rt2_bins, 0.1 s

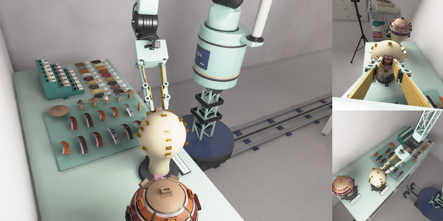R 655 419 262, 19 75 -63, 97 -25 0, 38. Camera 1040 1067 788, -44 -68 -59, -87 49 8

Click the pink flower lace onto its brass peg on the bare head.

0 127 124 130 126 129 124 200
